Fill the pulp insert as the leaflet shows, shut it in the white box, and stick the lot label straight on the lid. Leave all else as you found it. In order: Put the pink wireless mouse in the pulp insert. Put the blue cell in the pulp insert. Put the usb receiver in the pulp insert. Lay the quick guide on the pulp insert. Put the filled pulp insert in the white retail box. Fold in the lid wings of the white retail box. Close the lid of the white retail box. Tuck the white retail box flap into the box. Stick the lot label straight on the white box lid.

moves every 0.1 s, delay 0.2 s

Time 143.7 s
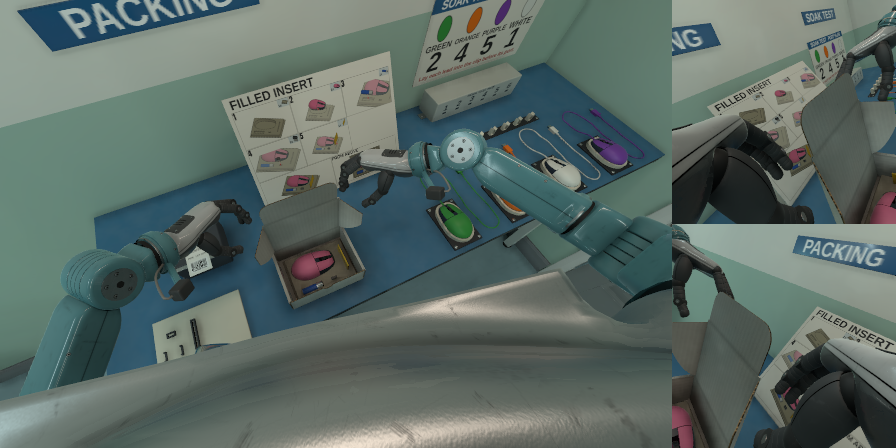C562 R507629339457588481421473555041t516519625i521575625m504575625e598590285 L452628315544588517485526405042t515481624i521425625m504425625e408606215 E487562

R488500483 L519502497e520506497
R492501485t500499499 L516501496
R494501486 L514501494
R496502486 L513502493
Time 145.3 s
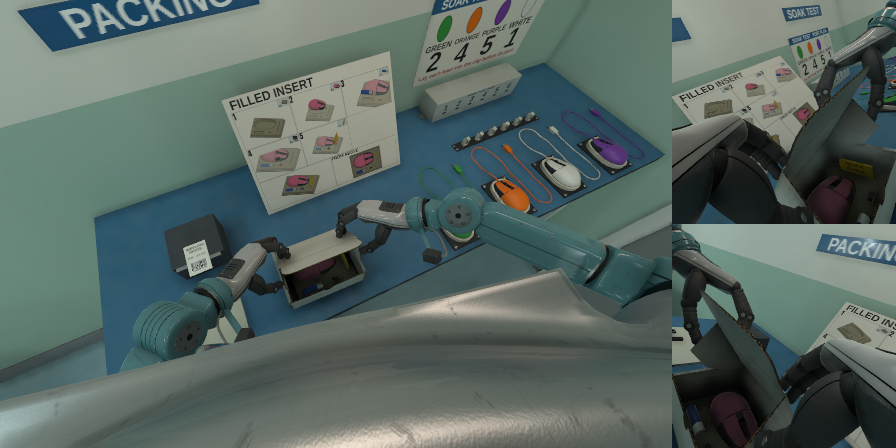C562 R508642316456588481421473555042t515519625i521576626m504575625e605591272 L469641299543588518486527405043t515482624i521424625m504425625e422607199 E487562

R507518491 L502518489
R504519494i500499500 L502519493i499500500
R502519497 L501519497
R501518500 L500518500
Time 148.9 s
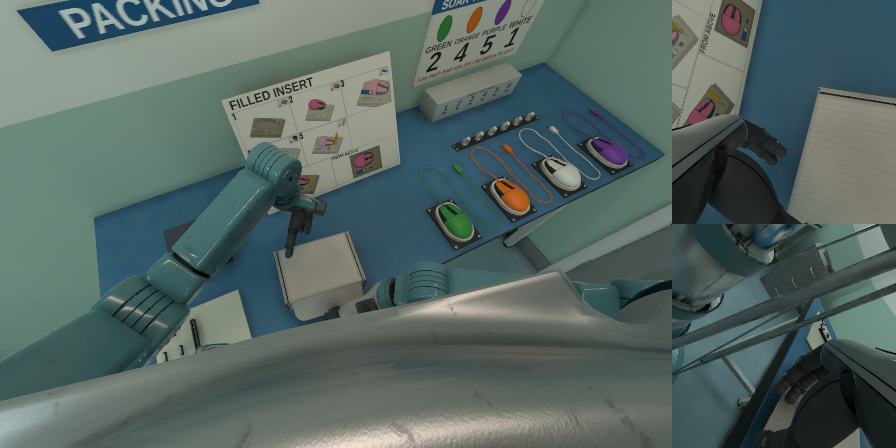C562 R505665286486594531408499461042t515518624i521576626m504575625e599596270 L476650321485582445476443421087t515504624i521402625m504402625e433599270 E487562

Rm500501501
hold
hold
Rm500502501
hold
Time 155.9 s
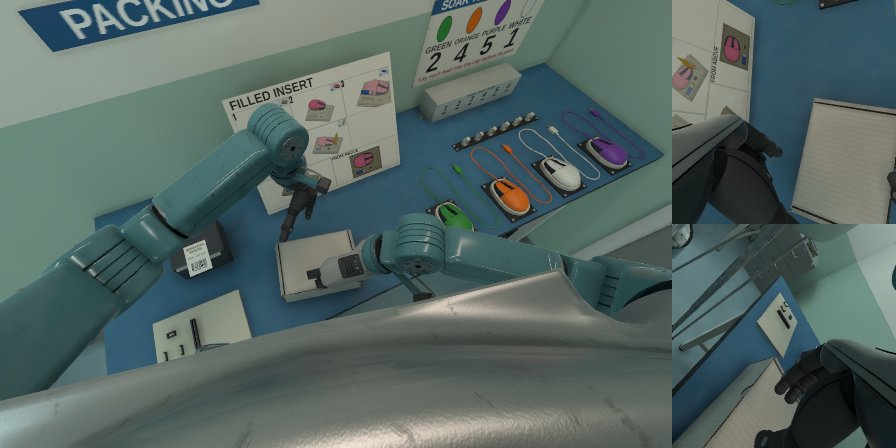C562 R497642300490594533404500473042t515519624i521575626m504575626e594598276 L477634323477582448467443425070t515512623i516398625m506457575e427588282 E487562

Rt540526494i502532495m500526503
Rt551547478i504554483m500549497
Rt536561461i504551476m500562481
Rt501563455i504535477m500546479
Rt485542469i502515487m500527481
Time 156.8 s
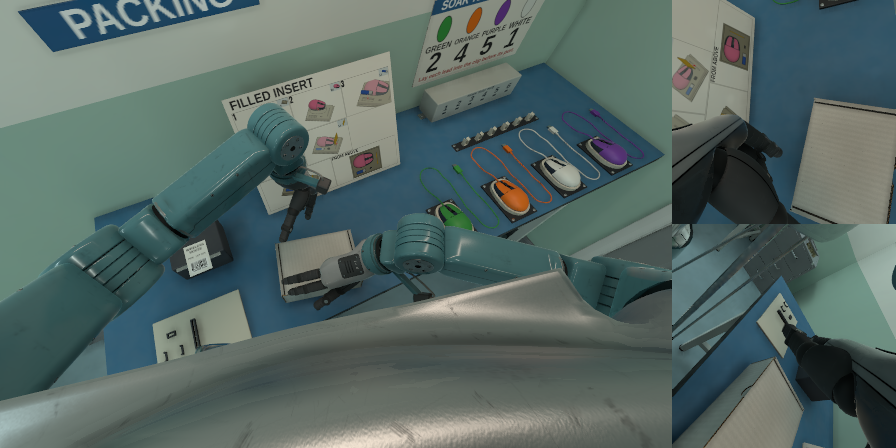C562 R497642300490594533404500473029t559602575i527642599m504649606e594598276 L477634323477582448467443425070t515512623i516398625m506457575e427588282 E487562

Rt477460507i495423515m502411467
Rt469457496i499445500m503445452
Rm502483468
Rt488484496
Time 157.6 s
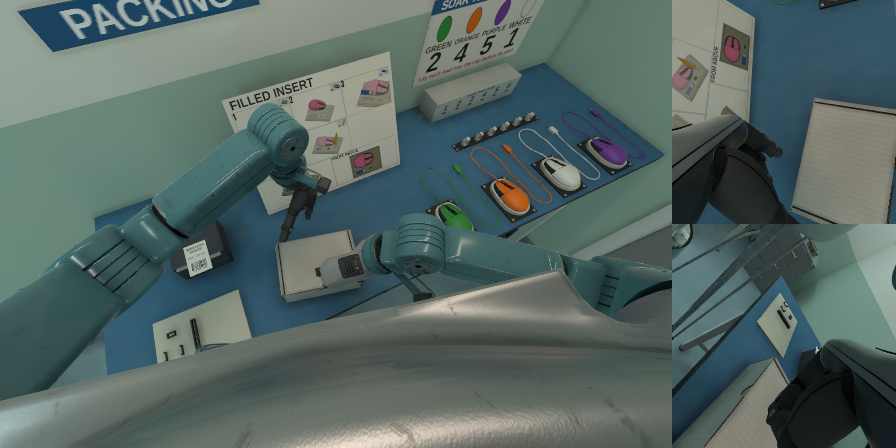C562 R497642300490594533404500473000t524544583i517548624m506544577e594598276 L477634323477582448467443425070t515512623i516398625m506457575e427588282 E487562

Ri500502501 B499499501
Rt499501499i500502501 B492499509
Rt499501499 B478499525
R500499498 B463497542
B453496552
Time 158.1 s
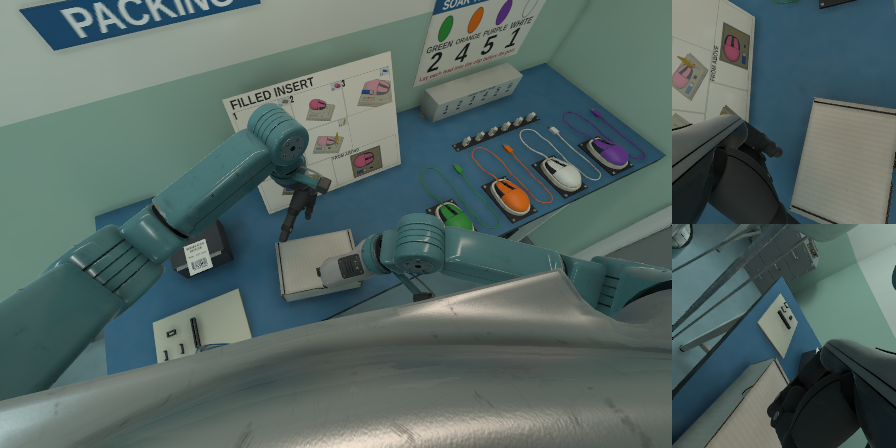C562 R497643300490594532404499473000t522544581i518547624m506544574e594598276 L477635323477582447467443425070t515512623i516398625m506457575e427588281 E487562

B452496553
B459496546
L500501502 B472497531
B489499513
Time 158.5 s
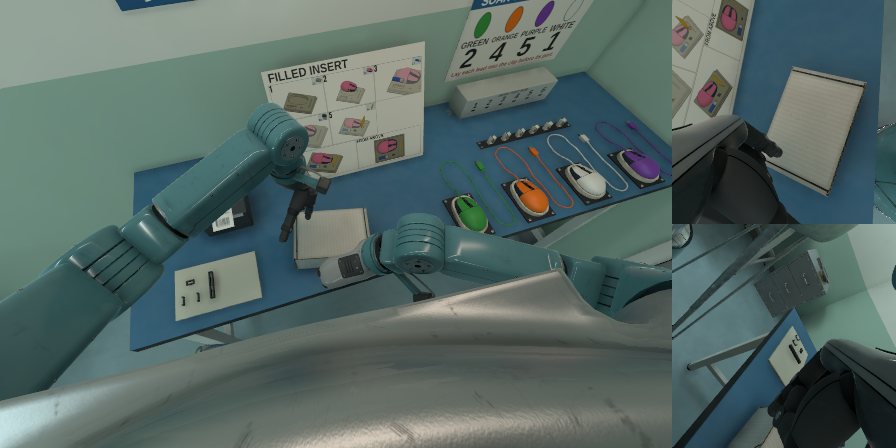C562 R497642300490594533404500473000t521544580i518548625m506544574e594598277 L477634324477582448467443425070t515512623i516398625m506457575e427588283 E487562

hold
hold
hold
hold
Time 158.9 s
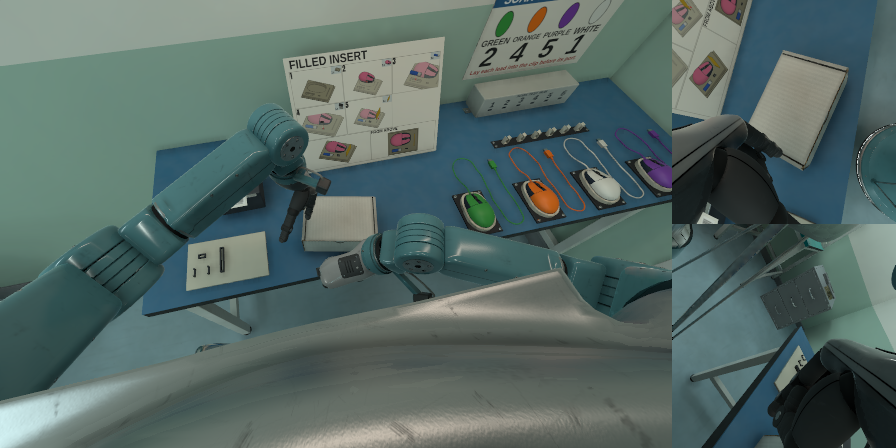C562 R497642300490594533404500473000t521544580i518548625m506544574e594598277 L477634324477582448467443425070t515512623i516398625m506457575e427588282 E487562

hold
hold
hold
hold
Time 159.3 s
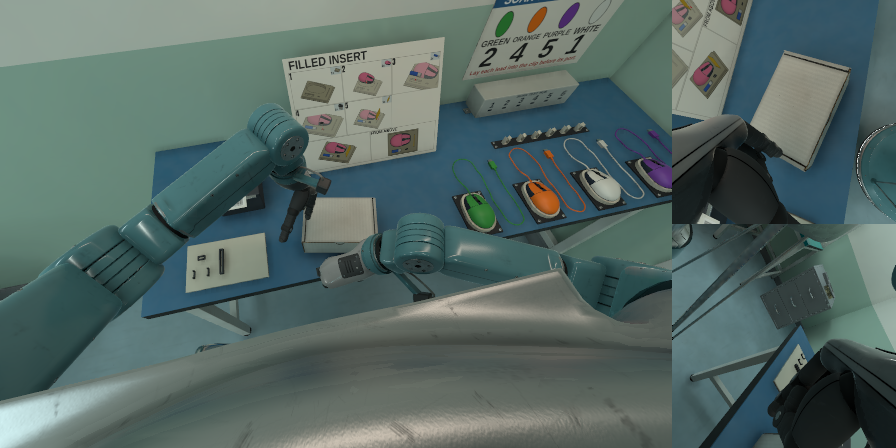C562 R497642300490594533404500473000t521544580i518548625m506544574e594598277 L477634324477582448467443425070t515512623i516398625m506457575e427588282 E487562

hold
hold
hold
hold
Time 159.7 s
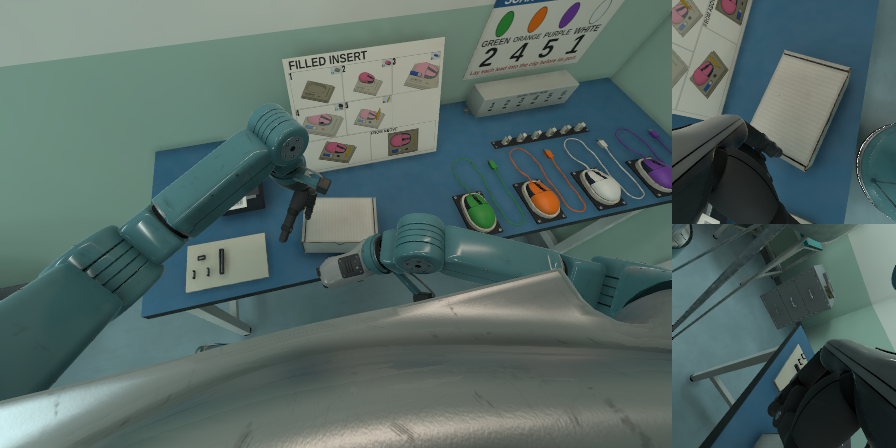C562 R497642300490594533404500473000t521544580i518548625m506544574e594598277 L477634323477582448467443425070t515512623i516398625m506457575e427588282 E487562

L493501502507497499500t500493501i500502500
L485503505514495499500t500488501i500507500
L477505506520492499500t500484501i500510500
L474505507524491498500t500487500
L473506507526490497500t500487500i500509499
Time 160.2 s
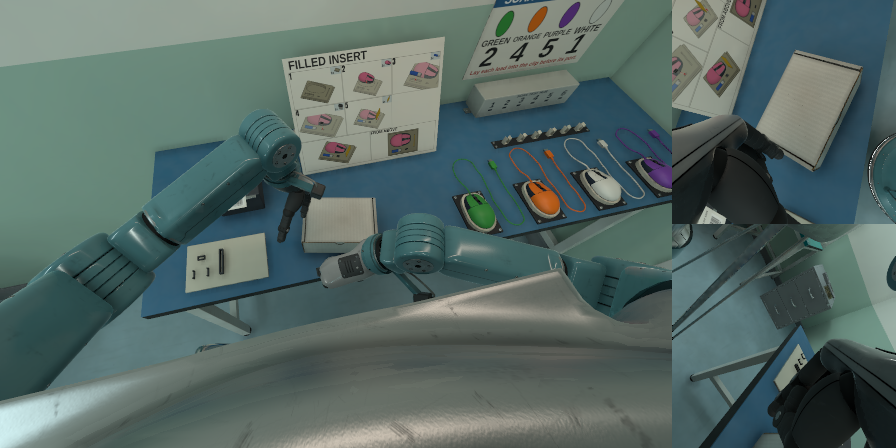C562 R497642300490594533404499473000t521544580i518548625m506544574e594598276 L474635325480587455470451418061t515506624i516403626m506457575e422589279 E487562

L473506507527490498500t500487500i500511500
L474507507527490498500t500487500i500512500
L474507508526490498500t500500501i500504500
L473508508526490498500t500492499i500509499m500500498
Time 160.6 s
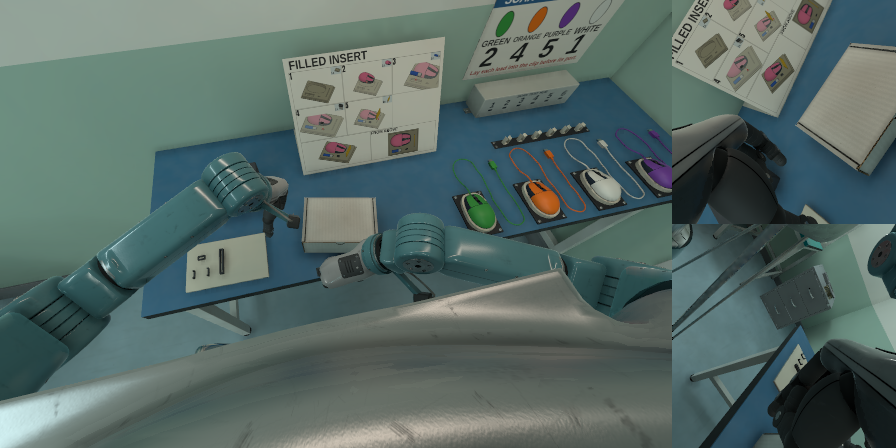C562 R497642300490594533404499473000t521544580i518548625m506544574e594598277 L463638329487598488482486403038t515489624i516416625m506457575e408595266 E487562

L473508508527490498500t500501500i500502500m500499500
L473509507527490498500t500497500i500504500
L473509508527490498500t500494499i500507499m501500500e499510467
L474509508527490498500t502479496i502520496m500500497e505510472
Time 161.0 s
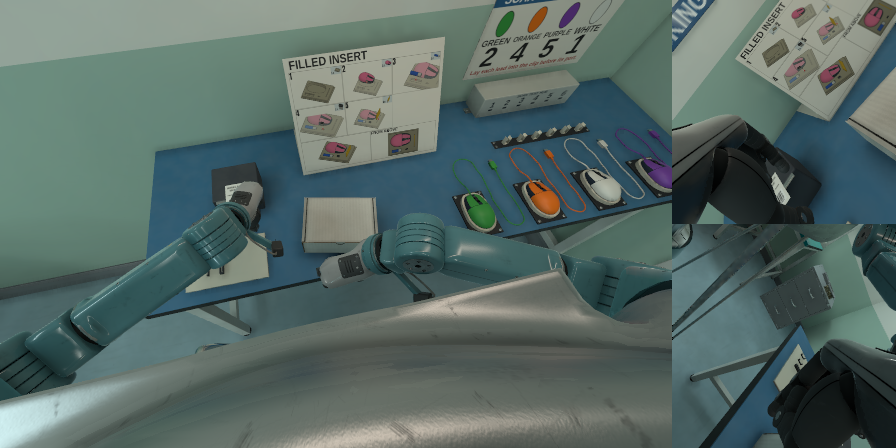C562 R497642300490594533404499473000t521544580i518548625m506544574e594598277 L451641335490595530499530405026t515482624i516425625m506456574e400601246 E487562

L475509508526491499500t500497500i500502500m500501500
L480508507521493499500t500506501i499493501m500500501
L485506505516494499500
L492503503509496499500
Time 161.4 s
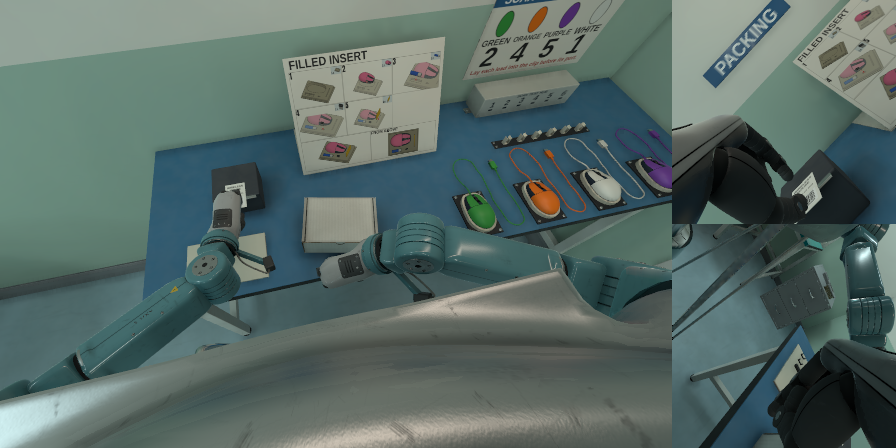C562 R497642300490594533404500473000t521544580i518548625m506544574e594598277 L441644339487580558511560420007t516469623i517437623m506456572e402604237 E487562

hold
L500499501501500500500
hold
L500500500
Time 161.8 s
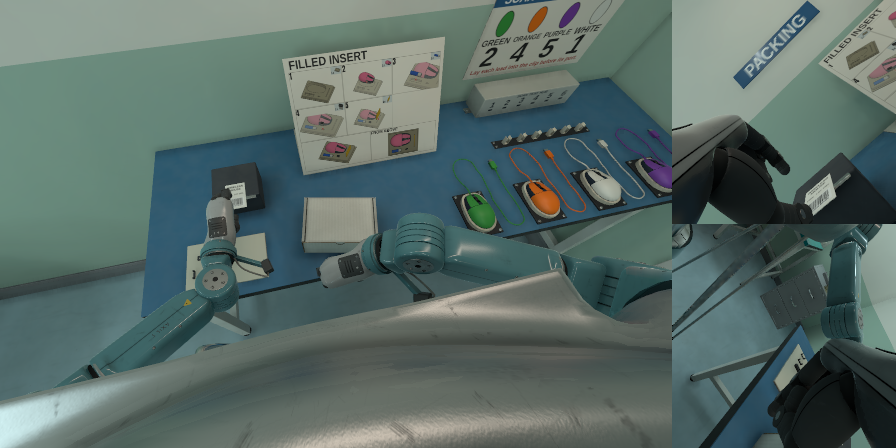C562 R497642300490594533404500473000t521544580i518548625m506544574e594598276 L437645341485571569516570431023t515480624i515427625m506456574e405606235 E487562

L500501501
L499506505
L498510510
L497512512
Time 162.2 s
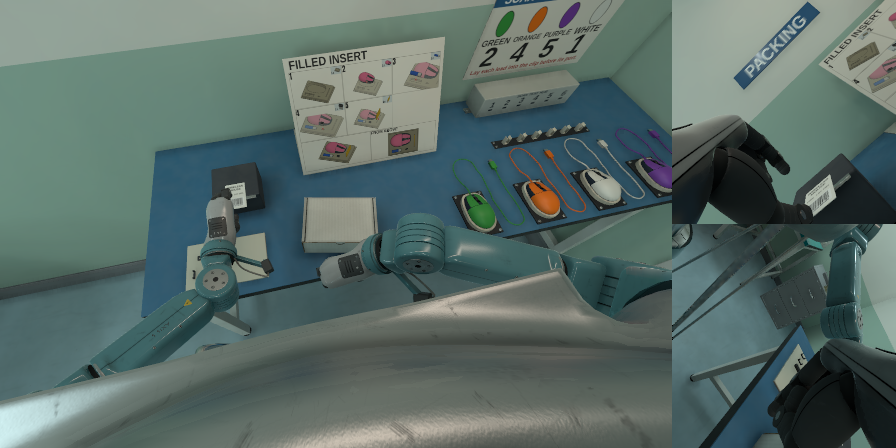C562 R497642300490594533404500473000t521544580i518548625m506544574e594598277 L437645341485571569516571431023t515480624i515427625m506456574e405606236 E487562

L497511511
L498509510
L498509508
L499505505
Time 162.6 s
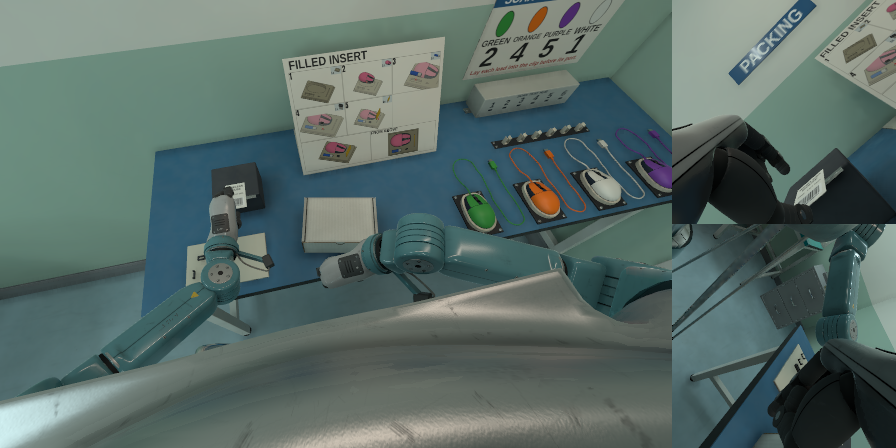C562 R497642300490594533404500473000t521544580i518548625m506544574e594598276 L436650346485571569516571431023t515480624i515427625m506456574e408606240 E487562

hold
L500500500
hold
Lt500497500i500501500
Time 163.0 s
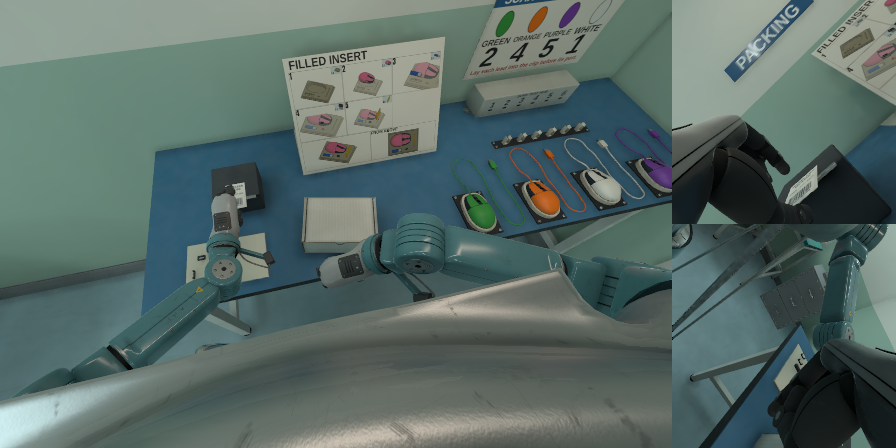C562 R497642300490594533404500473000t521544580i518548625m506544574e594598277 L435652348485571569516571431023t515480624i515427625m506456574e410606242 E487562

Lt500495500i500504500
Lt500495500
Lt500495500i500503500
Lt500496500i500503500
Lt500496500i500503500
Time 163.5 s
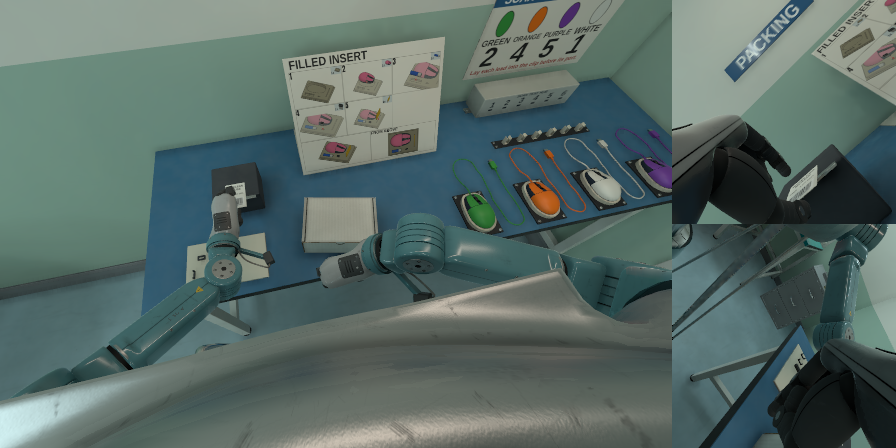C562 R497642300490594533404500473000t521544580i518548625m506544574e594598277 L435652348485571569516571431017t516475624i515430625m506456574e410606242 E487562

Lt500496500i500503500
Lt500496500i500503500
Lt499496500i499503500
Lt499496500i499503500
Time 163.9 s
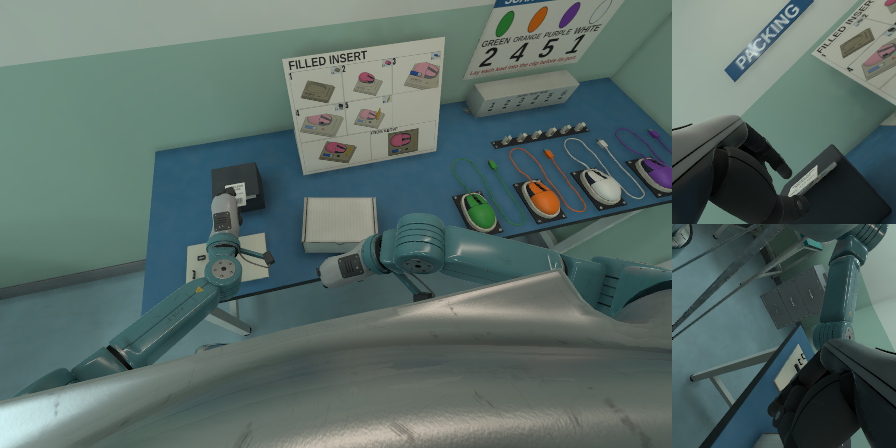C562 R497642300490594533404500473000t521544580i518548625m506544574e594598277 L435652348485571569516571431011t516470624i516433625m506456574e410606242 E487562

Lt499496500i500504500
Lt500496500i501504500
Lt500496500i500504500
Lt500496500i500504500
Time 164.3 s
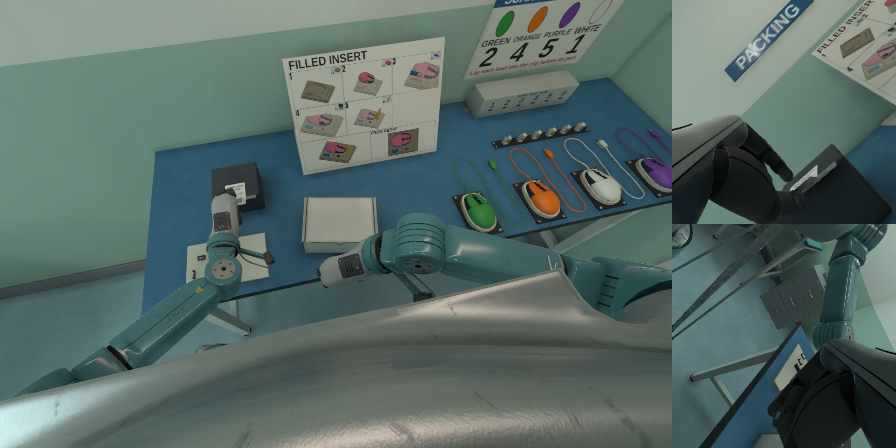C562 R497642300490594533404500473000t521544580i518548625m506544574e594598277 L435652348485571569516571431004t515466624i515437625m507456574e410606242 E487562

Lt500496500i500504500
Lt500496500i501504500
Lt500495500i501504500
Li501504500
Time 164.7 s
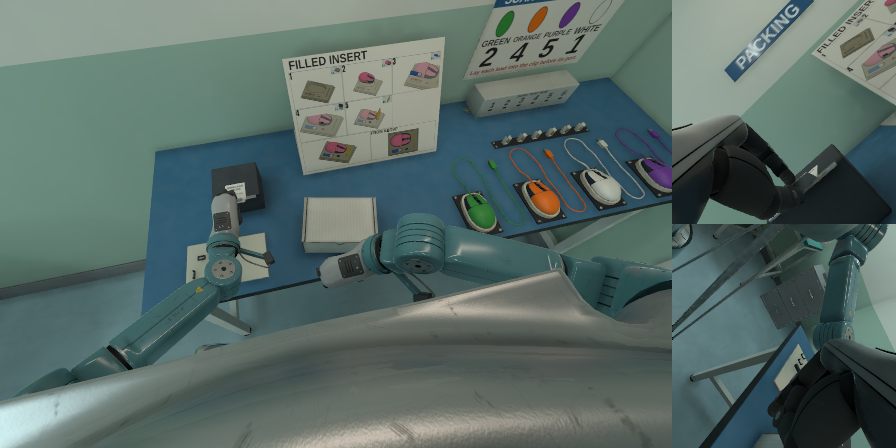C562 R497642300490594533404500473000t521544580i518548625m506544574e594598277 L435652348485571569516571431000t515461625i516442625m507456574e410606242 E487562

Li500504500
Lt500499499i500501499
Lt501495498i501505498m500500499
Lt501491497i501508497m500500497
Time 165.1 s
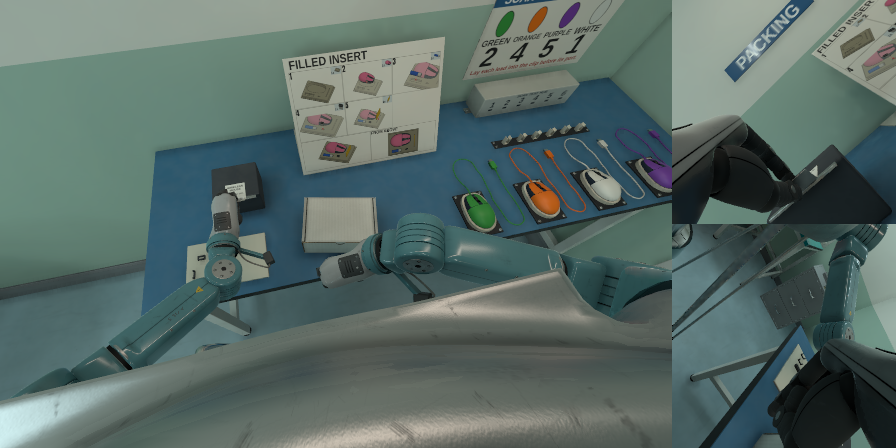C562 R497642300490594533404500473000t521544580i518548625m506544574e594598277 L435652348485571569516571431000t515458625i516445626m506456574e410606242 E487562

Lt501490496i501509496
R501500502 L500499500i501509497m500500497
R504501510498503503500 L500494498m500500497
R508501521495506506500 L501489496m500500497
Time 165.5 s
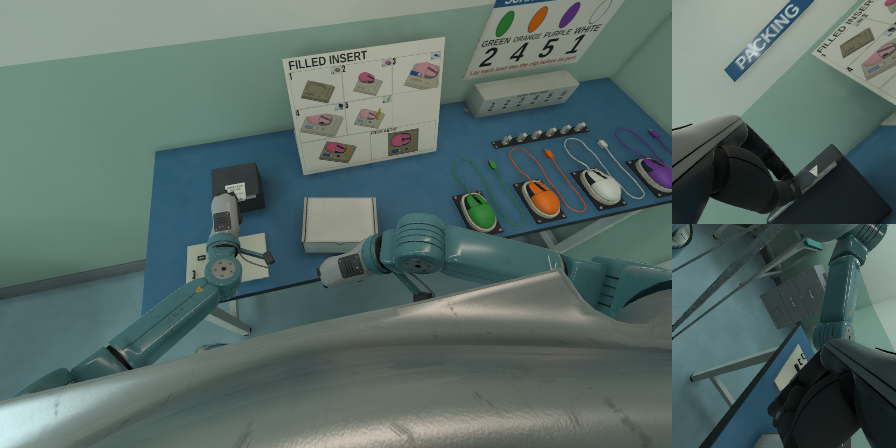C562 R497642300490594533404500473000t521544580i518548625m506544574e594598276 L435652348485571569516571431000t515457624i516446625m507456571e410606242 E487562

R513502532493509508500 L501486495m500500497
R516503539492511510500 L501483495
R517503542491512511500 L502478492m500500497
R517502544491513512500 L507475489
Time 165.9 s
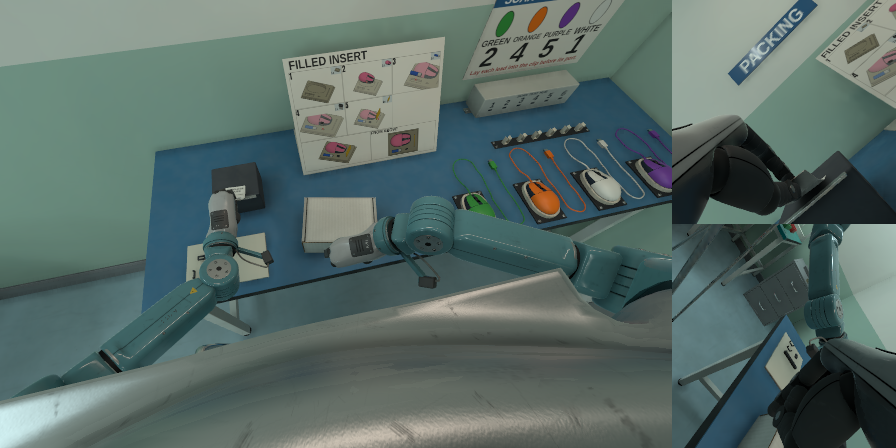C562 R501643310485595527402489483000t521544580i518548625m506544574e598594278 L436647346485571569516571431000t515457624i516446625m507456568e408606240 E487562

R517502544491513512500 L519475489m500500497e499500495
R518503544491513512500 L534478491501501499500e509504500
R517503543491512511500 L547484494501502497500e520508504
R516503539492511511500 L553489495500503497500m500499498
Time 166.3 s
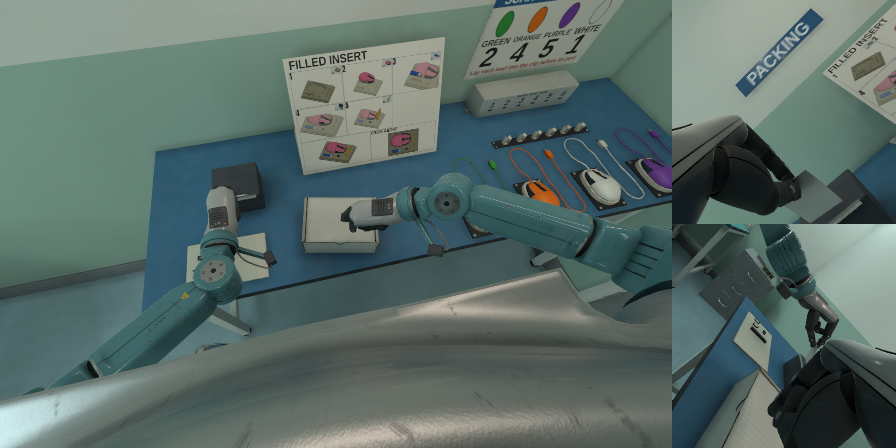C562 R509644331470594517405469507000t521544580i518548625m506544574e602588283 L444636342486571569516571431000t515457624i516446625m507456564e407606237 E487562

R512502531493509509500 L556493496500503497500
R509502522495507506500 L556498496501503497500
R505501512497504503500 L556504496501504497500
L556508496500504497500e536504509
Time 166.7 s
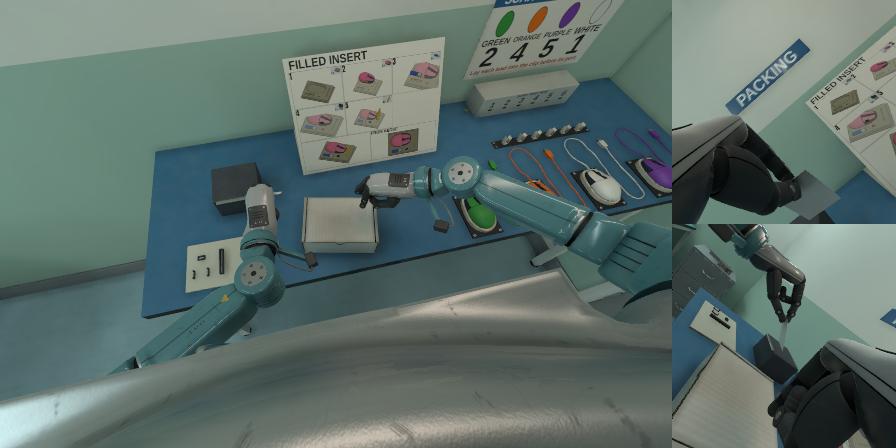C562 R515645345460591512412458523000t521544580i518548625m506544574e599590284 L467633340492571570516570431000t515457624i516446625m507455562e421610239 E487562

R500500500 L555512496500503497500e537502510
L552514496500503497500e537500509
L543513496500503497500e531499507
L532509497500502497500e521497509
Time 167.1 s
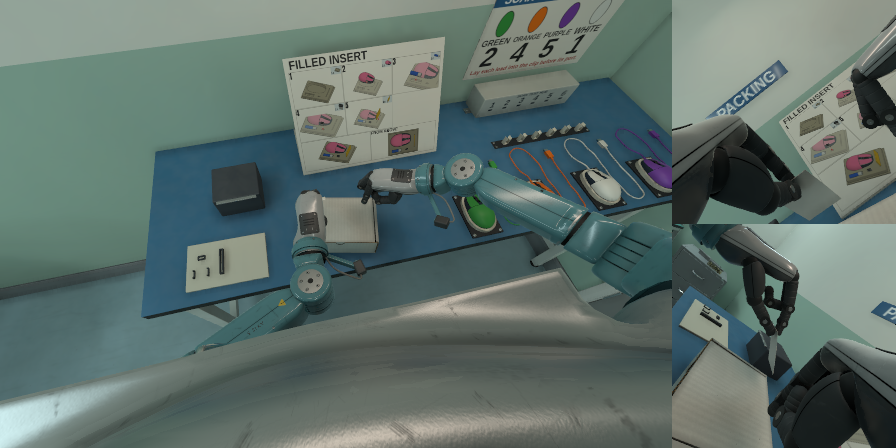C562 R515645345460591511413458525000t521544580i518548625m506544574e599591284 L491637338498571571516570430000t515457624i516446625m507455562e437612243 E487562

L517505499e510497508
hold
hold
L500500500
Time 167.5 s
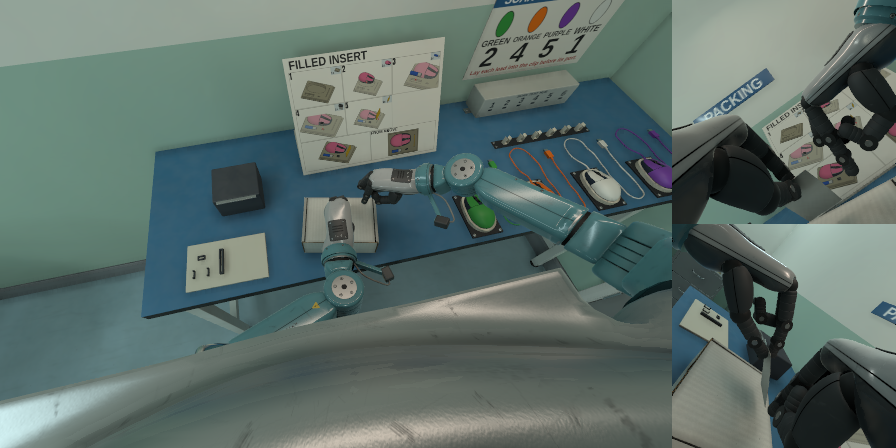C562 R515645345460591511413458525000t521544580i518548625m506544574e599591284 L500640337501571571517570430000t515457624i516446625m507455562e443611245 E487562

hold
hold
R499500500
R499500501
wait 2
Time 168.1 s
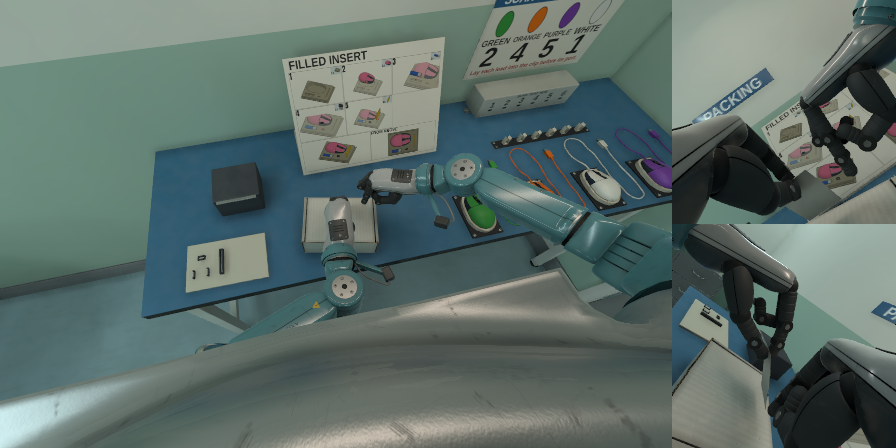C562 R515645345460591511413458525000t521544580i518548625m506544574e599591284 L500640337501571571517570430000t515457624i516446625m507455562e443611245 E487562

hold
R499501501 L499505500500502501500
R497502501 L499511500500504502500
R495503501 L500513498500503502500
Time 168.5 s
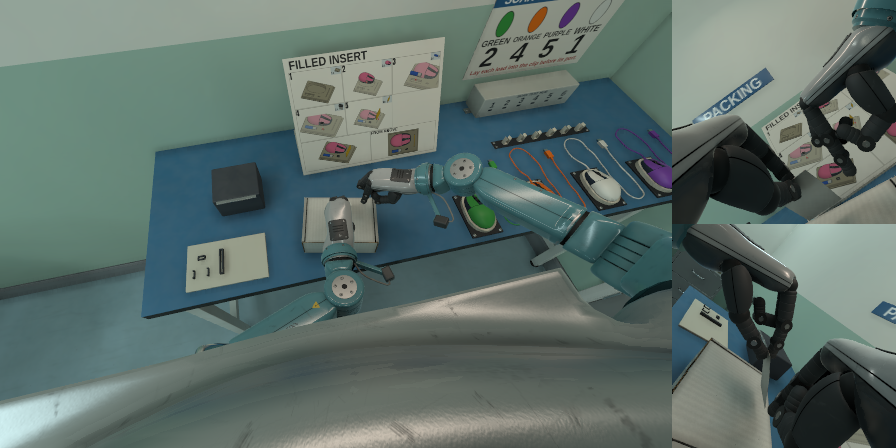C562 R515646346460591511413458525000t521544580i518548625m506544574e598591284 L500641337501571571515570430000t515457624i516446625m507455562e443611246 E487562

R493504501 L500513496
R492505501 L500513494
R490507501 L500512493
R488508502 L500511493
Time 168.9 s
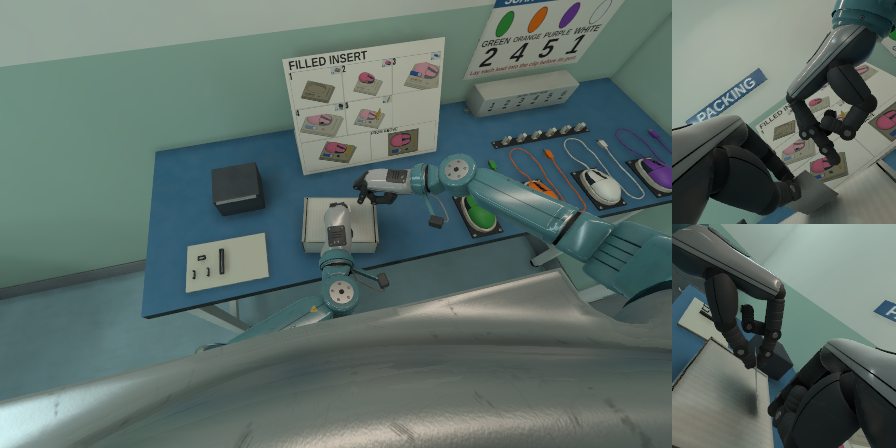C562 R512647346460591511413458525000t521544580i518548625m506544574e597592285 L500646336502571571512570430000t515457624i516446625m507455562e442611245 E487562

R486509502 L500511494
R487509501 L500509495
R488509500 L500507496e498499504
R492509500 L500504498t500492497i502509496
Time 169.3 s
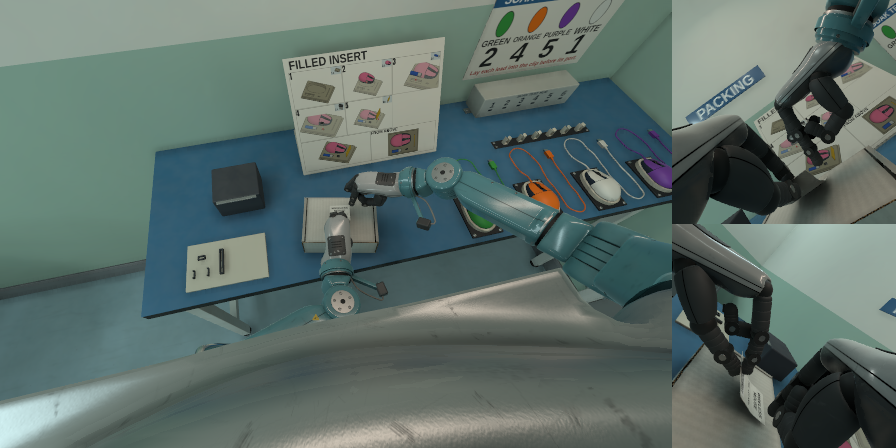C562 R507651347460591511413458524000t521544580i518548625m506544574e592594286 L500651333502571571512570430000t515457624i516446625m507455562e443611244 E487562

R496509500
R498508500
R500506500
R500505500
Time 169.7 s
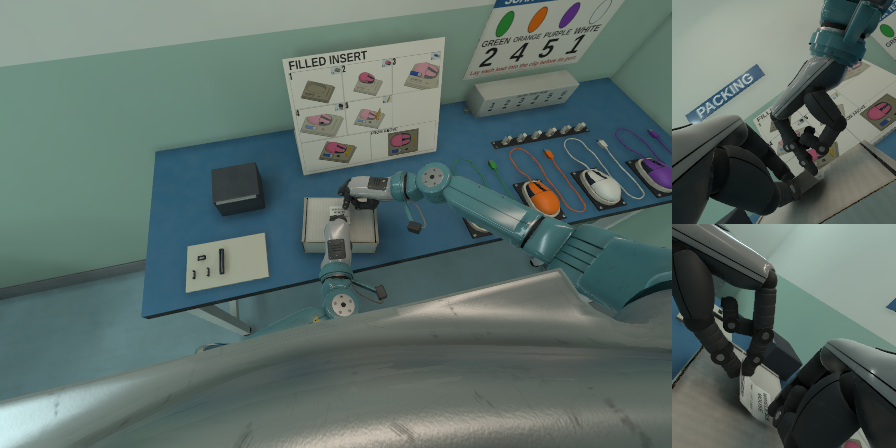C562 R504654347460591511413458524000t521544580i518548625m506544574e588597286 L500652332502571571512570430000t515457624i517446625m507455562e443611245 E487562

R500504500
hold
Ri499500500
hold
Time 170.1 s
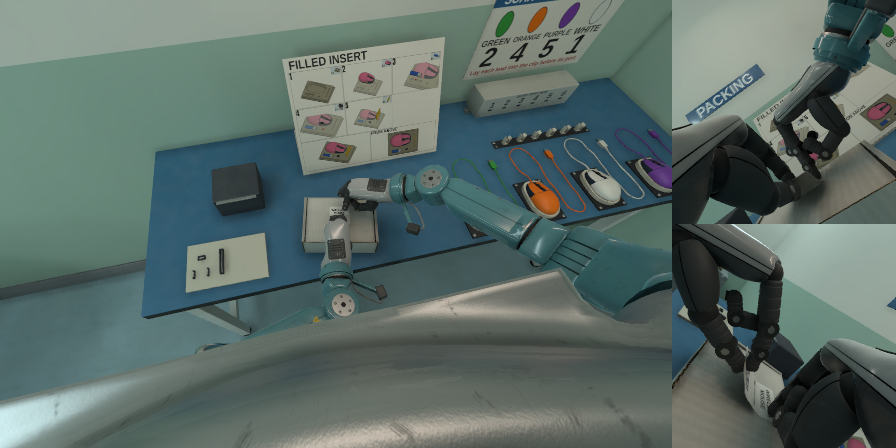C562 R504656347459591511413458525000t521544580i518548625m506544574e586598286 L500652332502571571512570430000t515457624i517446625m507455562e443611245 E487562

hold
R501504500i500499500 L500500502496500500500t500496499i500504499
R501505500 L500499504492500500500t501500500i500501500
L500499506488500500500t500501500i500499500
L500499507485500500500t500502500i500498500e497499506
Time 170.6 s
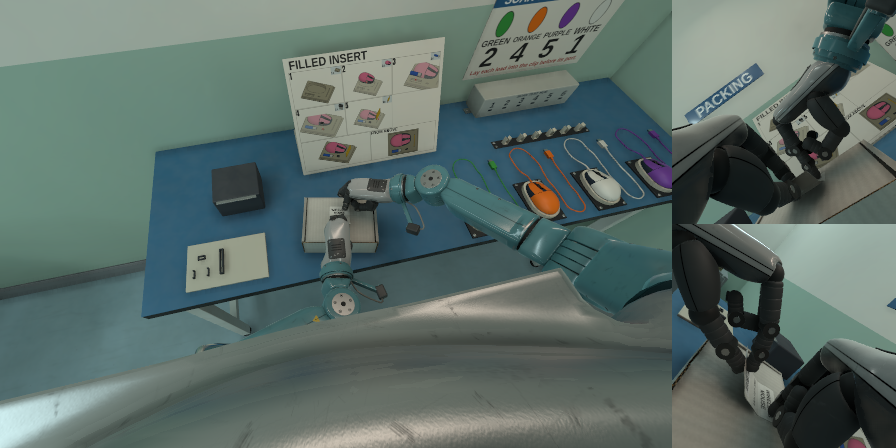C562 R504656347459591511413458525000t521544580i517548625m506544574e586598286 L500652333502573568512567427000t515457624i517446625m507455562e442611246 E487562

L500499507484500500500t500502500i500498500e495497513
L500500506484500500500t500503500i500497500e495495518
L500500506484500500500t500509500i499495500m500501504e496493520
L501499505484501500500t500510500i499496500e497492522
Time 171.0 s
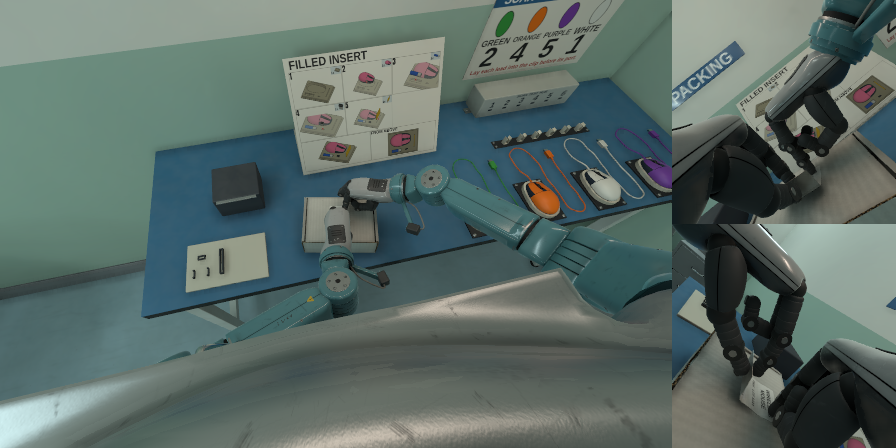C562 R504656347459590511413457525000t521544580i517548625m506544574e586598286 L500652335502586551512550414000t515459624i517444625m507455562e441609250 E487562

L501500503485501500500t500510500m500501508e496491521
Ri500498499 L501501501487500500500t501507500m500500505e497491520
L501501499491500500500
Ri500497499 L501501497494500500500t502502501m500500502e497496509
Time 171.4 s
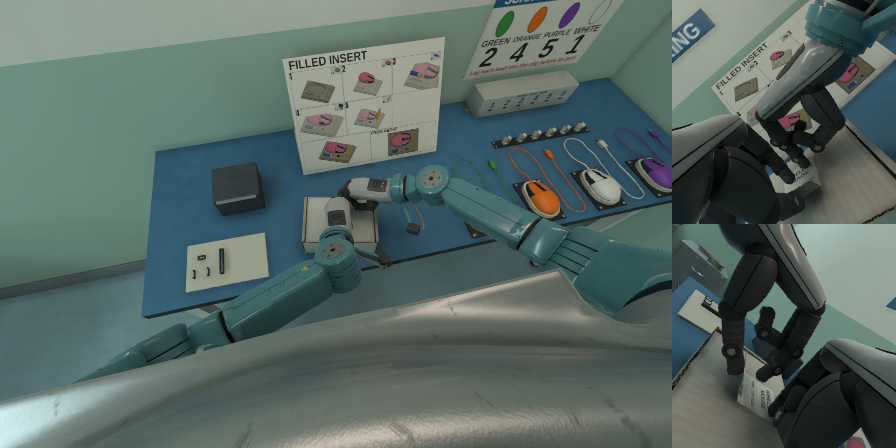C562 R504656347459590512413457525000t521544580i517548625m506544574e586598286 L500652335502595532512532406005t514468624i516440625m507456567e440607257 E487562

R501506499i499500500 L501500495i499499500m499500502
Ri500499500 L500499494t502501501m499500502
Ri500498499 L501500494499500500500t502500500m500500502
L499501496t500497500m500500502
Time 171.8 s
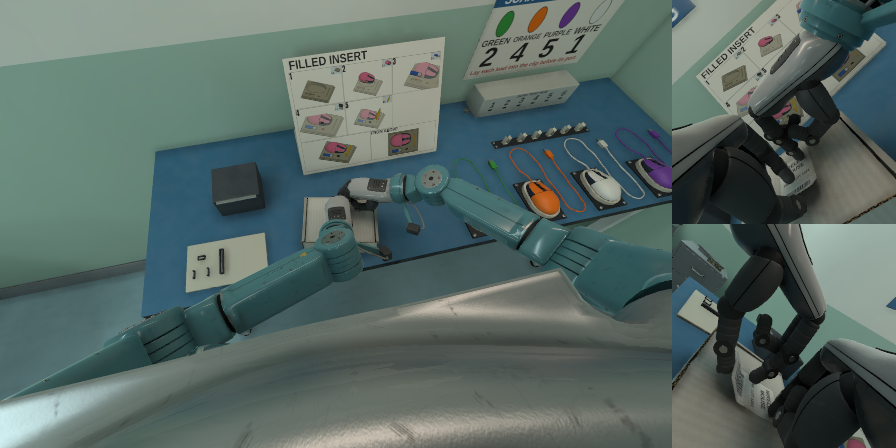C562 R504656347459590511413457525000t521544580i517548625m506544574e586598286 L500653334502597523512523403008t515471624i515439625m506456572e439605261 E487562

L499501498
Ri499500500 Lm500500501
hold
hold
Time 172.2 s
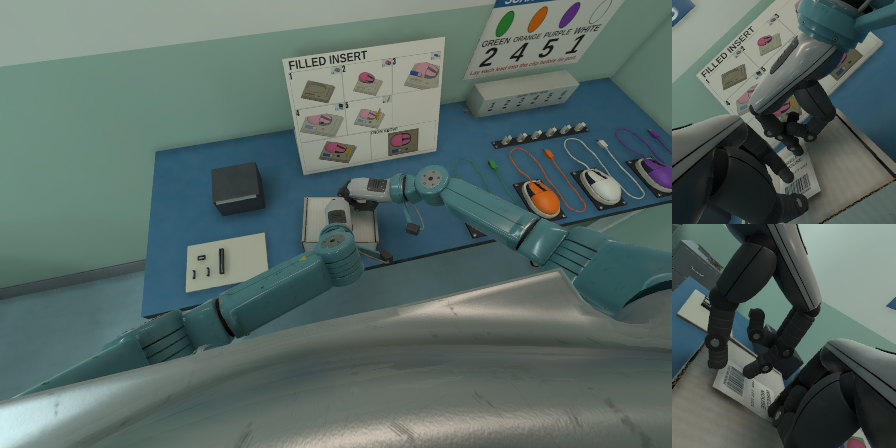C562 R504656347459590512413457525000t521544580i517547624m506544574e586598286 L500653332501597522512522403007t516469624i515438625m506456574e438605260 E487562

R501505499i500499500
hold
L500500501
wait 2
R500500499 L500498493502503500500
R499496499 L500496484504506500500
R494495501 L499497477507511500500
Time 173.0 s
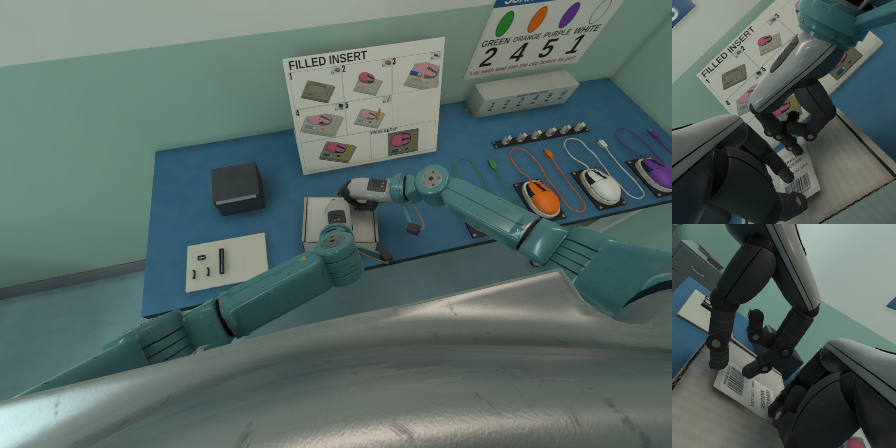C562 R504656347459590512413457525000t521544580i517548625m506544574e586598286 L500653332501597522512522403006t516468625i515438625m506456574e438605260 E487562

R491497502 L498500472509515500500
R492502502i500501500 L497505471510516500500
R496505502 L497510474510516500500e470499486
R499506501 L497516483510517500500
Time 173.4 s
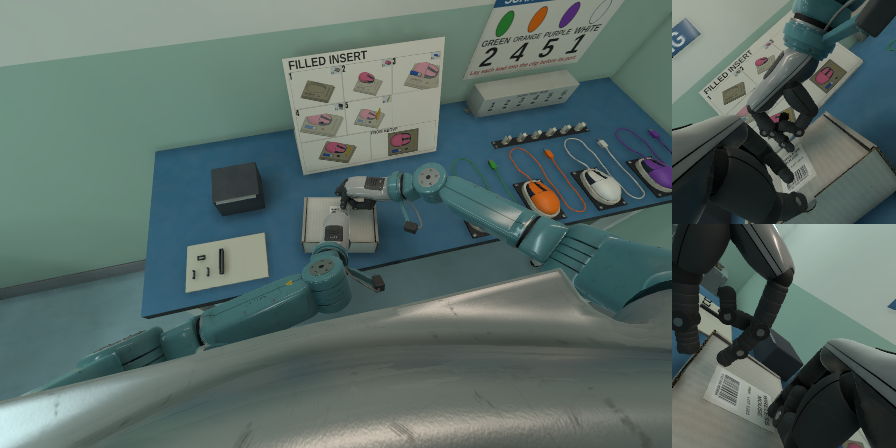C562 R502654347460591511413458525000t521544580i517547624m506544574e586597287 L499652323505595531497531405006t516468625i515438625m506456574e429608254 E487562

R500506500i500502501 L497520493510517499500
Ri499503501 L497519500508514500500
R500506499i499502501 L497514504506510500500
R500506497 L499508505503506500500
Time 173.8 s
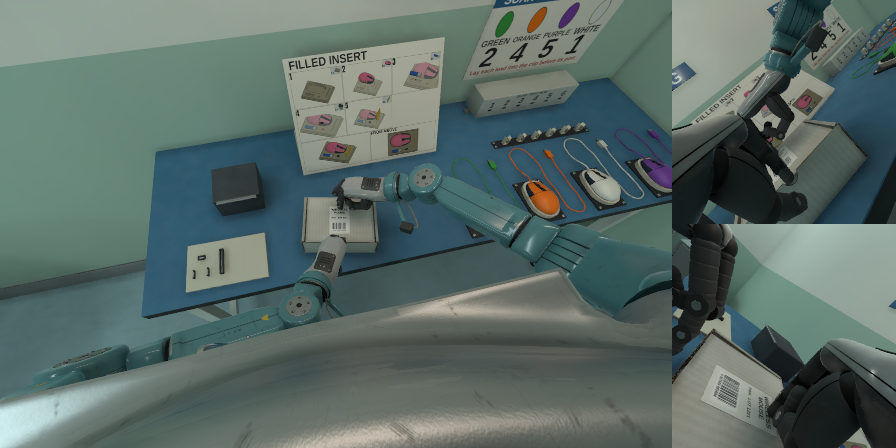C562 R501656348459591512413457525000t521544580i518546624m506544574e584598288 L499658316515589543475546415006t516468625i515438625m506456574e418607250 E487562

R500507495 L499504504
R500507493 L500501503
R499507492
R499507491
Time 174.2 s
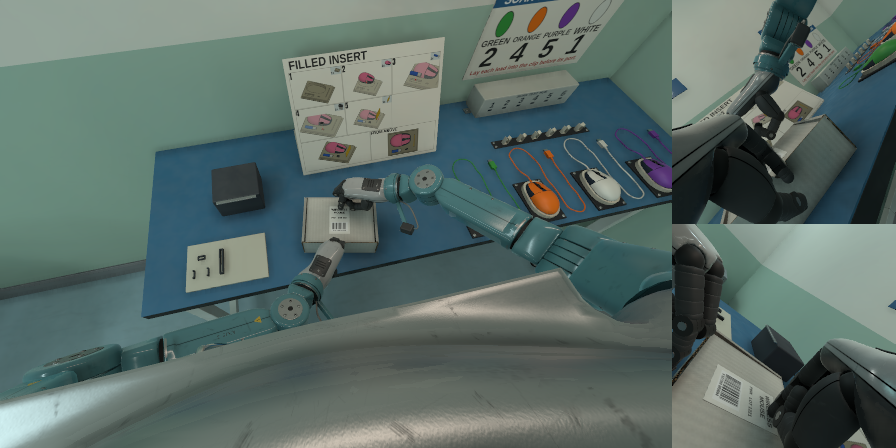C562 R501656348459590512413457525000t521544580i517547624m506544574e584598287 L498662317519587546466550420006t516468625i515438625m506456574e417606250 E487562

R499507490
R499506490
R500506490i500497499
R500506491i501496499
